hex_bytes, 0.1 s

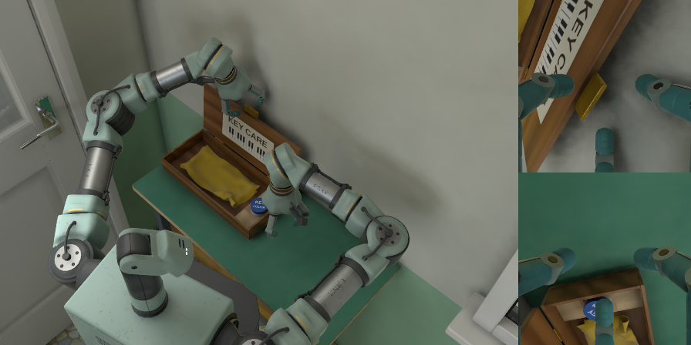R 45 1243 828, 0 100 0, -100 0 -2, 56, tips 0 -36 146, 31 18 146, -31 18 146. L -45 1107 1133, 29 91 31, -31 -21 93, 60, tips 0 38 147, 33 -19 147, -33 -19 147. Base. Camera 1369, -1 78 62, 100 1 0

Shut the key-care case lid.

8008008008008008009BC80080080080080080080080080080B7FF81B80080080093A800800800800800800800800800800800800
